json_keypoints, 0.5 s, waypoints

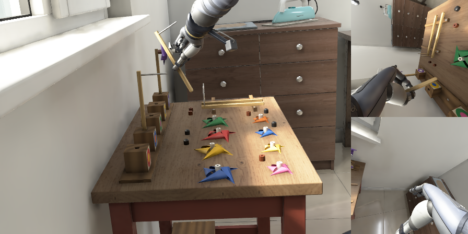R 545 -226 419, 0 0 -100, 100 0 0, 96, tips 15 -12 123, 21 106 124, 4 106 125, -13 107 122, -28 104 102. L 592 318 177, 63 25 -73, -37 93 0, 0, tips 15 -37 124, 16 -57 126, 6 -45 64, -10 -42 58, -22 -41 52. Base. Camera -214 1243 393, 64 -71 -29, -76 -65 -8
{"right": {"points": [544.8, -225.7, 539.1, 486.7, -225.7, 419.2, 602.7, -225.7, 419.1], "thumb": [14.9, -12.1, 123.1], "index": [21.1, 105.6, 124.2], "middle": [4.0, 106.3, 125.3], "ring": [-12.5, 106.7, 121.6], "little": [-28.2, 104.4, 102.2]}, "left": {"points": [516.4, 287.5, 264.9, 588.8, 327.1, 177.2, 596.2, 308.5, 177.2], "thumb": [15.2, -36.8, 124.4], "index": [15.9, -56.6, 125.8], "middle": [6.4, -44.7, 64.4], "ring": [-9.8, -42.3, 57.6], "little": [-21.9, -41.4, 52.4]}, "base": [0.0, 0.0, 0.000]}

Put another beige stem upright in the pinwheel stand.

{"right": {"points": [544.9, -225.8, 539.0, 486.8, -225.8, 419.0, 602.8, -225.9, 418.9], "thumb": [14.9, -12.0, 123.1]}, "left": {"points": [509.0, 355.3, 223.6, 597.8, 420.1, 174.4, 608.2, 403.0, 174.7], "thumb": [16.2, -43.9, 122.3], "index": [17.3, -48.2, 122.8], "middle": [6.4, -44.7, 64.5], "ring": [-10.7, -43.1, 56.7], "little": [-21.6, -41.4, 52.5]}}
